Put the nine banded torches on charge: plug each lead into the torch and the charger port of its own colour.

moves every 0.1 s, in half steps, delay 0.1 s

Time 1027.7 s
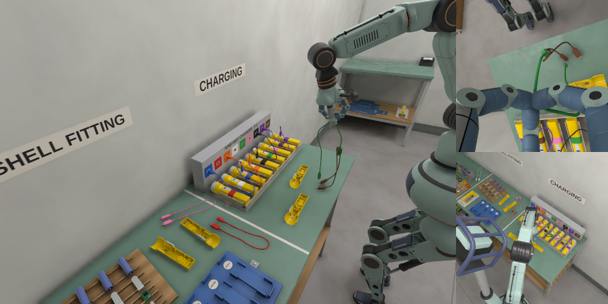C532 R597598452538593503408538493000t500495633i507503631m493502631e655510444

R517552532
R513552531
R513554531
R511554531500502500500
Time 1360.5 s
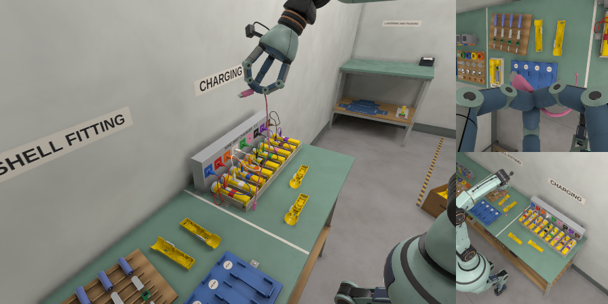C532 R514544390448583479577556532000t500494631i508504633m492504633e614497348

B499471500
B500470500
B499469500
B499468500
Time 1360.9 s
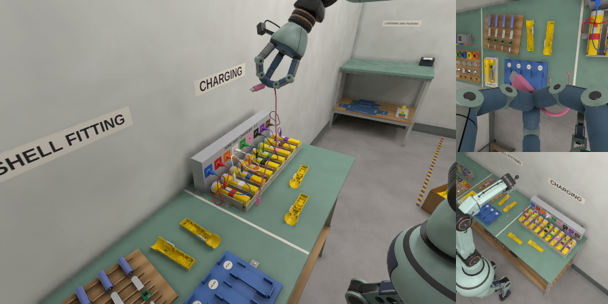C532 R523544400448583479577556532000t500494631i508504633m492504633e622497358

B499466500
B499464501
B499463501
B499463500
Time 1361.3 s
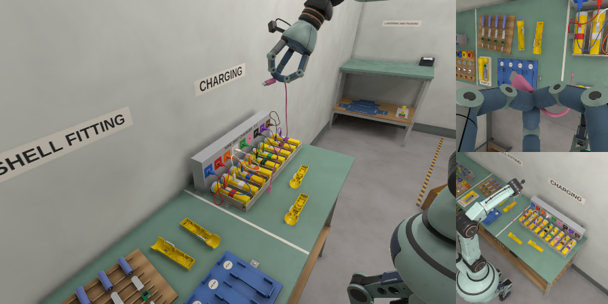C532 R532544412448583479577556532000t500494631i508504633m492504633e631497370

B499463500
B499462500
B499461500
R502500502 B499461500
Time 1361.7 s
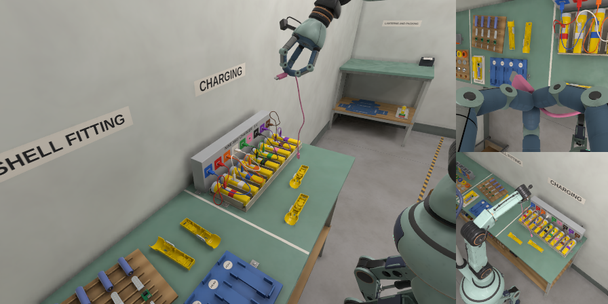C532 R542544425448583479577556532000t500494631i508504633m492504633e641497383

B499460500
B498460500
B498460500
B499460500
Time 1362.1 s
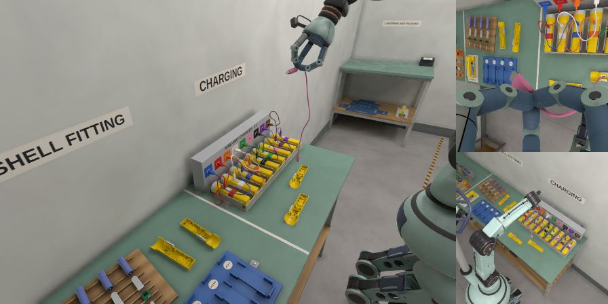C532 R555544441448583479577556532000t500494631i508504633m492504633e655497400

B499461500
B499461500
B499462500
B499462500
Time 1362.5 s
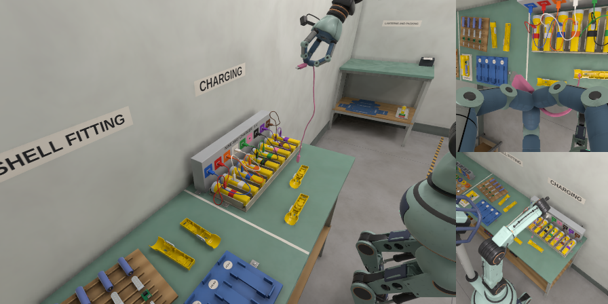C532 R566544455448583479577556532000t500494631i508504633m492504633e666497414

B499463500
B499463500
B499465500
B499466500
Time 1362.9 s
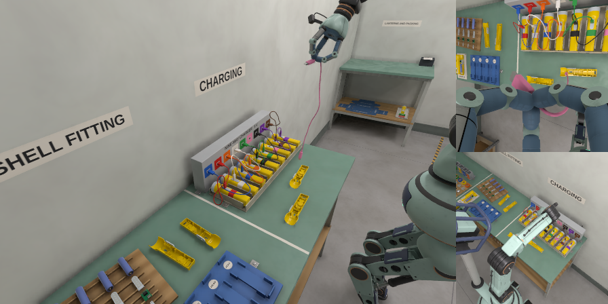C532 R576544468448583479577556532000t500494631i508504633m492504633e676497427

B499466500
B499467501
B499469501
B499471500
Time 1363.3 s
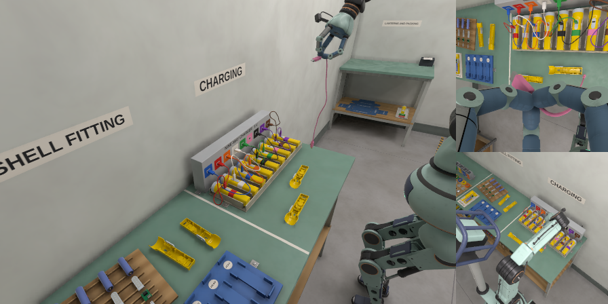C532 R584544478448583479577556532000t500494631i508504633m492504633e683497436

B499473500
B499474500
B499475500
B499477500
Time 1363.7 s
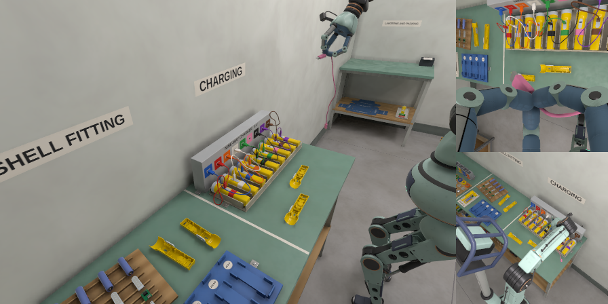C532 R592544488448583479577556532000t500494631i508504633m492504633e692497448

B500479500
B500481500
B500483500
B499485500
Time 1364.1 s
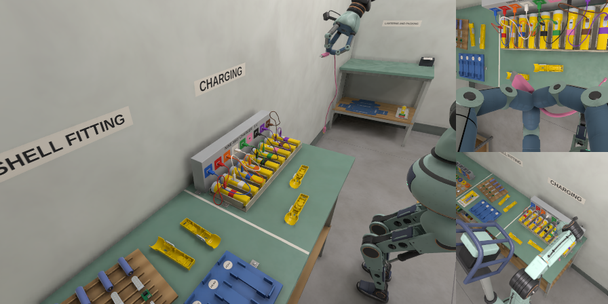C532 R597544494448583479577556532000t500494631i508504633m492504633e697497453

B499487500
B500489500
B500491500
B500493500
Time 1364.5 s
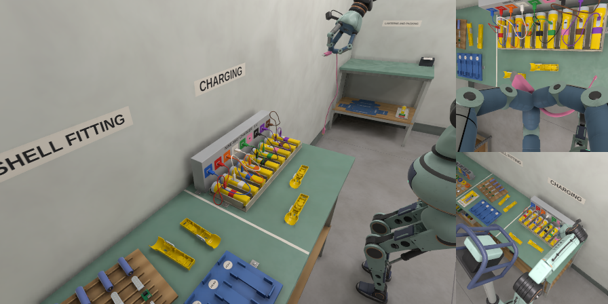C532 R600544499448583479577556532000t500494631i508504633m492504633e701497458

B500495500
hold
hold
hold
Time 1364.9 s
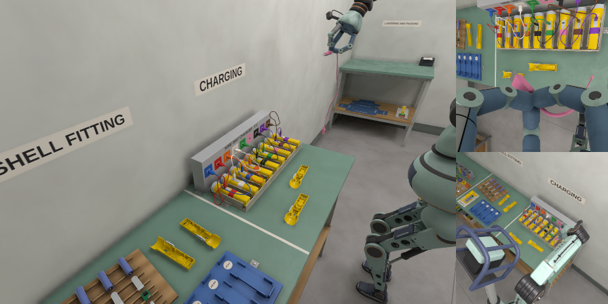C532 R601544500448583479577556532000t500494631i508504633m492504633e702497459

hold
hold
hold
hold
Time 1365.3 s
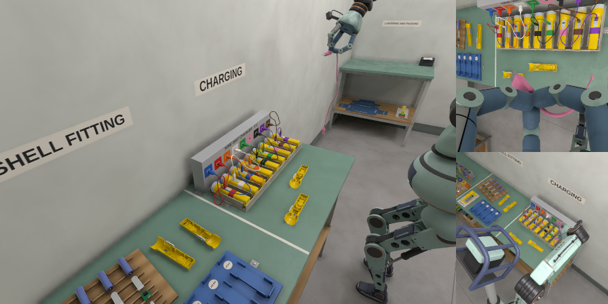C532 R601544500448583479577556532000t500494631i508504633m492504633e702497459

R500500500500496498500
R502500500502492496500
R502502500502488496500
R502502498503482494500
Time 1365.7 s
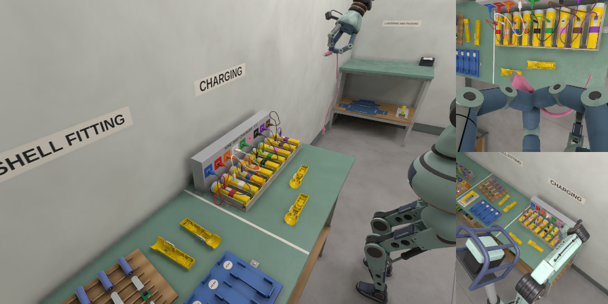C532 R602544500451584477576554537000t500494631i508504633m492504633e700497461

R502504496505476492500
R502504496505470490500
R504504496507464489500
R506506497509460489500
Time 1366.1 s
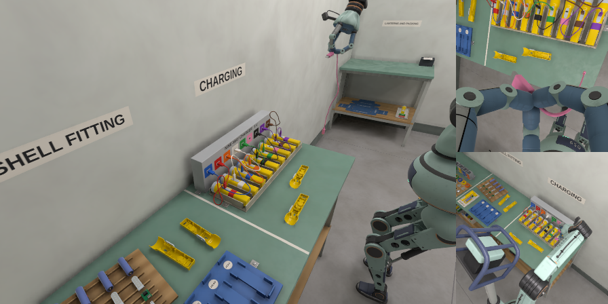C532 R603545499463588471569547556000t500494631i508504633m492504633e694499465

R506506497511452489500
R507506495513446489500
R507506495513442489500
R509506495513438491500
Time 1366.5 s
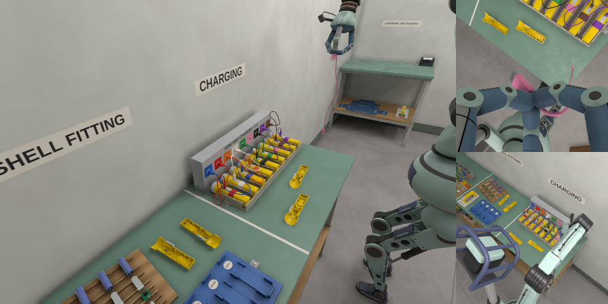C532 R605546498480593469548537579000t500494631i508504633m492504633e689502468

R508506497515436493500
R511506495515436495500
R511506495512434499500
R508504497510434501500
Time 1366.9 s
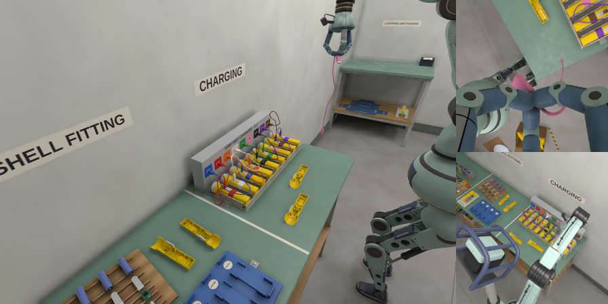C532 R607547497498596474505526596000t500494631i508504633m492504633e682504470

R508504499510434501500
R508506499510434501500
R508504497508434501500
R508504497506434503500
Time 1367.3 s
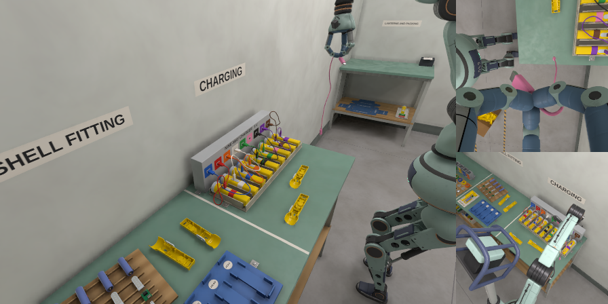C532 R609549497508598483457519588000t500494631i508504633m492504633e680505469

R508504501504434502500
R508504501504434502500
R508504501504434504500
R508504501502434504500
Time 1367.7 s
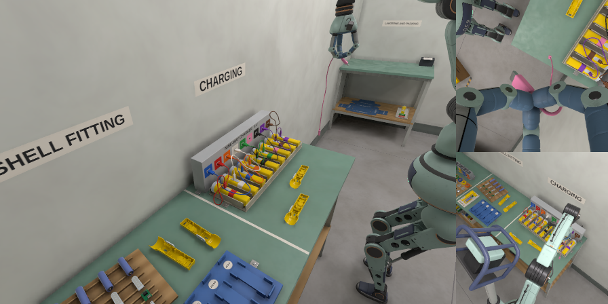C532 R611550497512599491419515556000t500494631i508504633m492504633e681504467

R506504501502434502500
R506504501502434500500
R506504501500434500500
R504504500500434500500
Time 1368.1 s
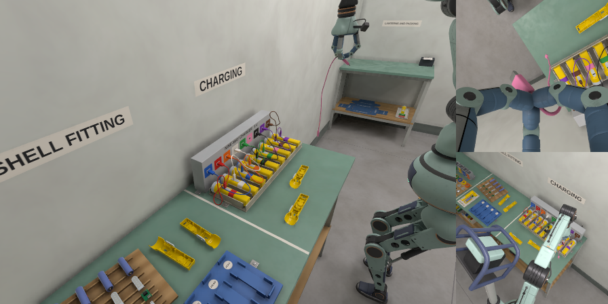C532 R613550498513599499401513510000t500494631i508504633m492504633e683503465

R504502500500432500500
R504502500500434498500
R504504500502434496500
R504504500502434498500
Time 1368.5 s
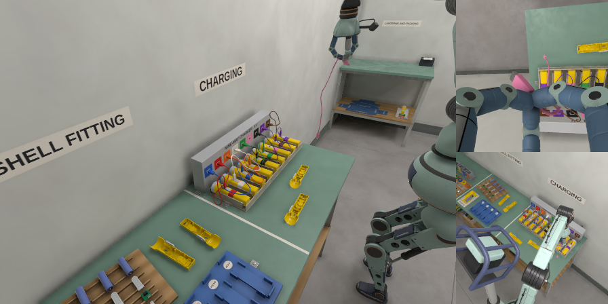C532 R614551498513599505409514461000t500494631i508504633m492504633e686502464

R504504500502434498500
R504504500502434496500
R502502500504432496500
R502502498506432497500
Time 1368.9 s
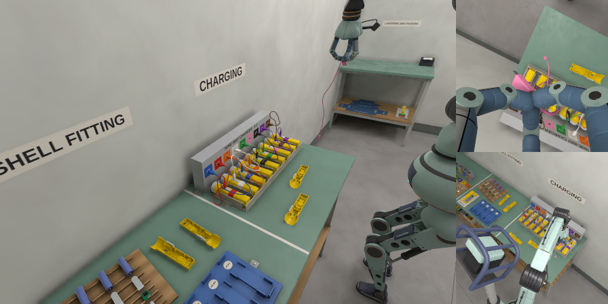C532 R614552498509599514446517418000t500494631i508504633m492504633e690500461

R502504498506434497500
R502504498506434499500
R502504496508434499500
R504504496508434499500
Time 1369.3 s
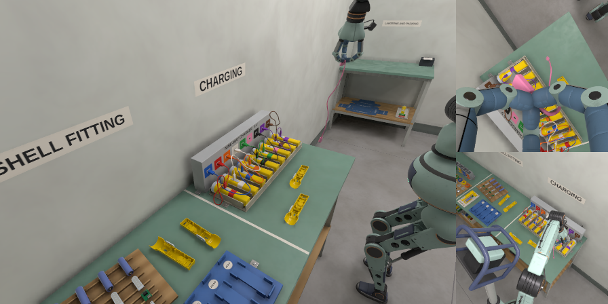C532 R615553498503598521487522403000t500494631i508504633m492504633e695498460

R504504496510436501500
R504504496510436503500
R506504497510438503500
R506504497510442505500
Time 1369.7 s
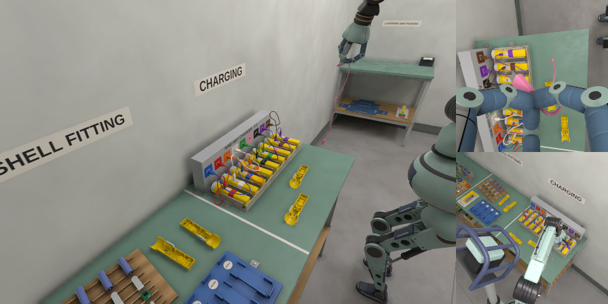C532 R615554497490596527534529410000t500494631i508504633m492504633e704496457

R505502494510448505500
R505502494508454505500
R502504496506460505500
R504502498506466505500
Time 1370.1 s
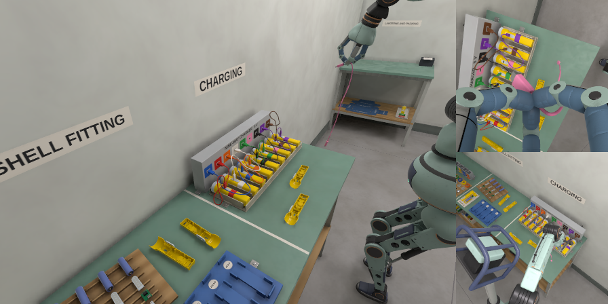C532 R616555496476593526564536432000t500494631i508504633m492504633e713495454

R504502498506472505500
R502502496504478504500
R502502498502486504500
R500500500500492502500
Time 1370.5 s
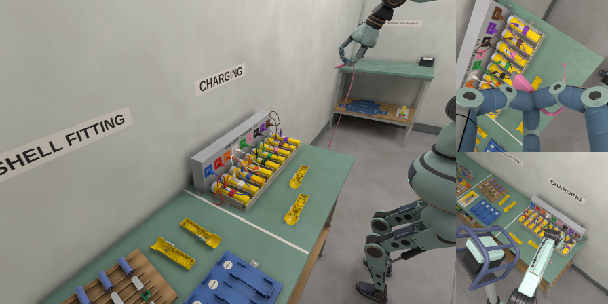C532 R616555496467591524575540447000t500494631i508504633m492504633e719495452

R502500500500496500500
hold
hold
hold
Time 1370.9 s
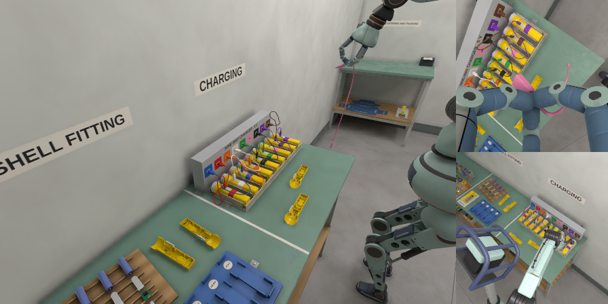C532 R616555496467591523576541449000t500494631i508504633m492504633e719495451

hold
hold
hold
hold
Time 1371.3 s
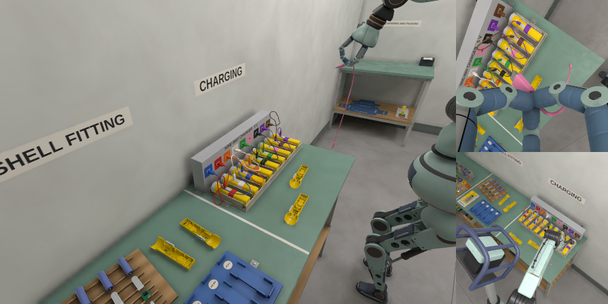C532 R616555496467591523576540448000t500494631i508504633m492504633e719495451

hold
hold
hold
hold
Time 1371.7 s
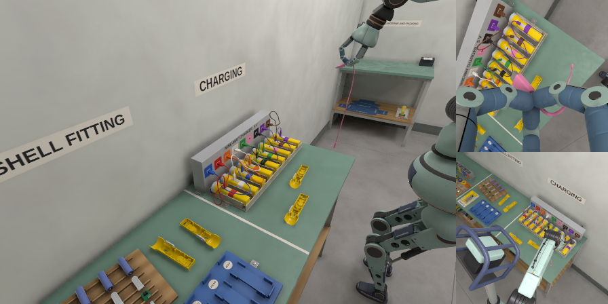C532 R616555496467591523576540448000t500494631i508504633m492504633e719495451

hold
hold
hold
hold
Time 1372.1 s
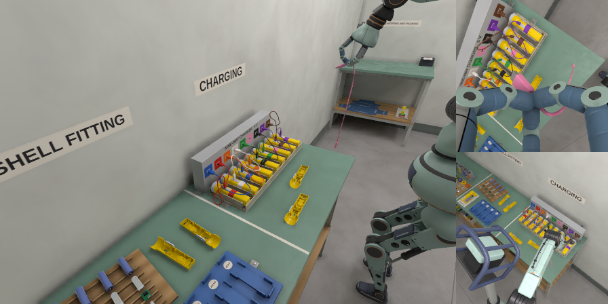C532 R616555496467591523576540448000t500494631i508504633m492504633e719495451

hold
hold
hold
hold
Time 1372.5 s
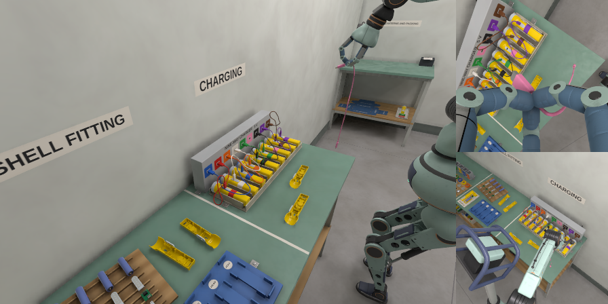C532 R616555496467591523576540448000t500494631i508504633m492504633e719495451

hold
hold
hold
hold
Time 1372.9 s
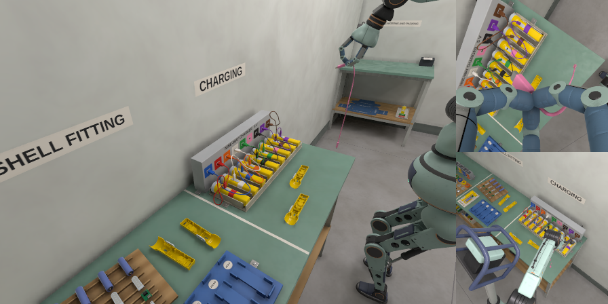C532 R616555496467591523576540448000t500494631i508504633m492504633e719495451

hold
hold
hold
hold
hold
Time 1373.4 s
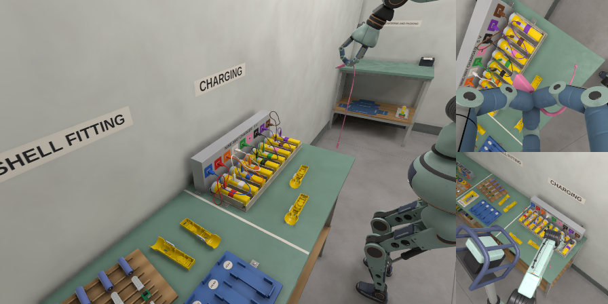C532 R616555496467591523576540448000t500494631i508504633m492504633e719495451

hold
hold
hold
hold
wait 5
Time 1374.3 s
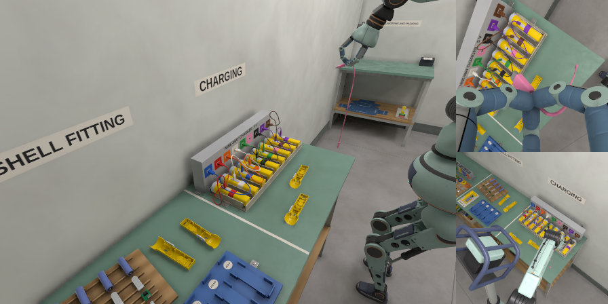C532 R616555496467591523576540448000t500494631i508504633m492504633e719495451

hold
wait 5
R498502500
R498506500
R498510500
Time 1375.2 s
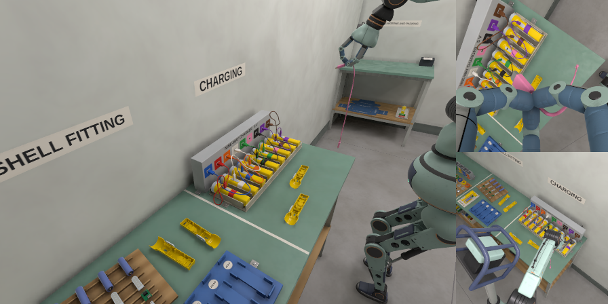C532 R616556496467591523576540448000t500494631i508504633m492504633e719495452

R498514502
R494532501500500502500
R490556503500500504500
R484578502500502504500
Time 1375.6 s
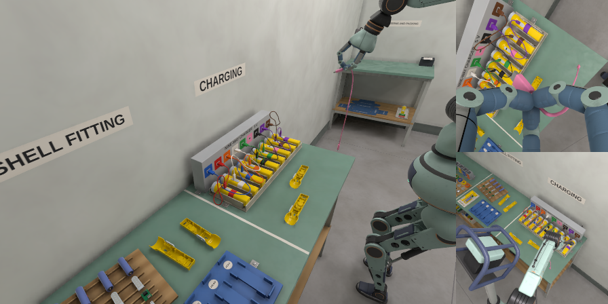C532 R615562496466591523575541448000t500494631i508504633m492504633e718495452

R474592502499502506500
R456598500499502508500
R440594498499504510500
R424586497499506512500
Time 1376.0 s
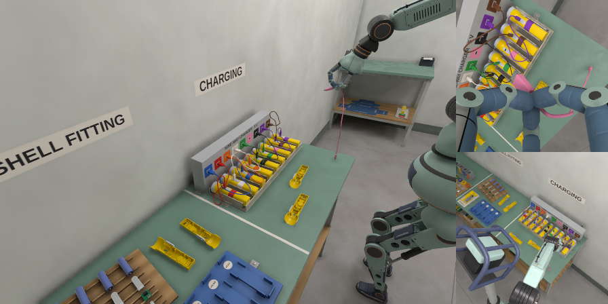C532 R607582496462590523572544447000t500494631i508504633m492504633e710496455

R416576494499506512500
R414568492499504512500
R412566492499504512500
R410564491499504514500
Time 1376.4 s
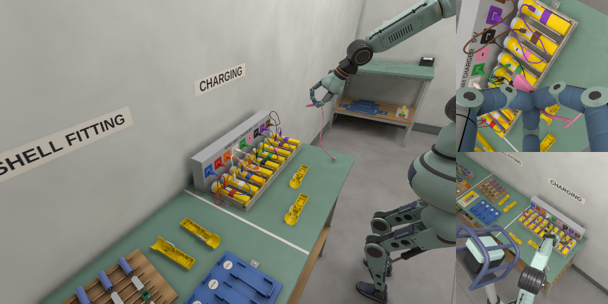C532 R589598495456587524566549443000t500494631i508504633m492504633e692499460

R410564493501504514500
R410564493501504512500
R412564492501504512500
R412564492501504510500
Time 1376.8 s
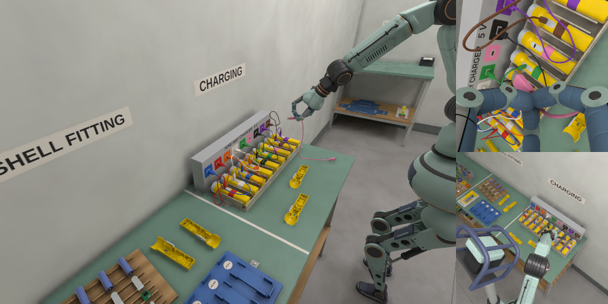C532 R570613493450583525560554441000t500494631i508504633m492504633e672508464

R414562494501502510500
R424560501503502510500
R439552506505502509500
R459540510509500509500
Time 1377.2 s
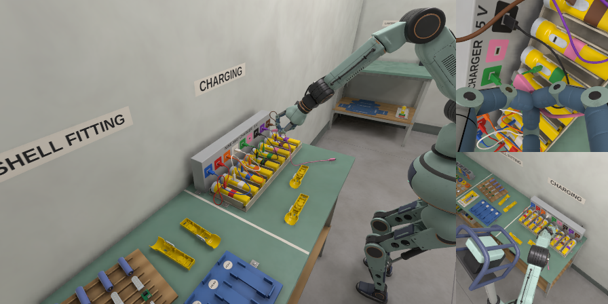C532 R551628493445579528555559441000t500494631i508504633m492504633e652523466

R475530512511500511500
R481524510511500513500
R483522510511500513500
R485522511511500511500
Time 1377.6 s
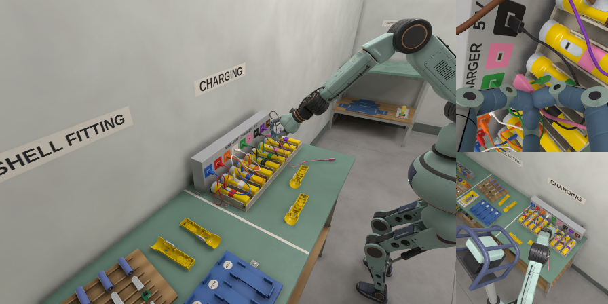C532 R547634495440572533551567446000t500494631i508504633m492504633e648527466

R487520509509500509500
R489518507507500507500
R489514507506500505500
hold
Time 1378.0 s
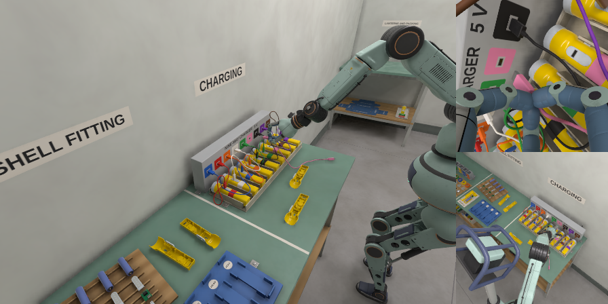C532 R544638497436567537547573450000t500494631i508504633m492504633e644532466

R498502502
hold
hold
hold
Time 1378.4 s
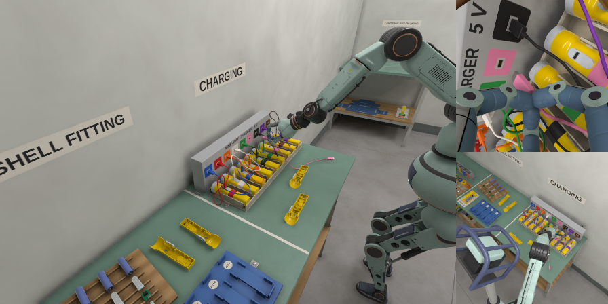C532 R544639497435566538546574451000t500494631i508504633m492504633e643533466

hold
hold
hold
hold
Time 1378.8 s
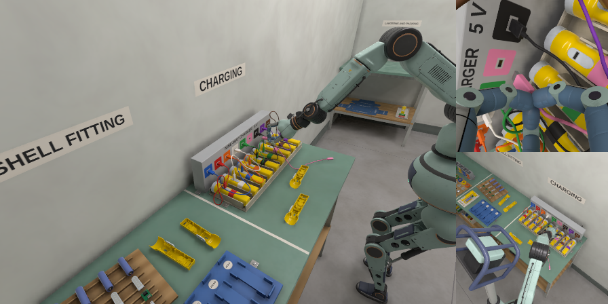C532 R544639497435566538546574451000t500494631i508504633m492504633e643533466

hold
hold
R492502503500500502500
R482506504502500502500
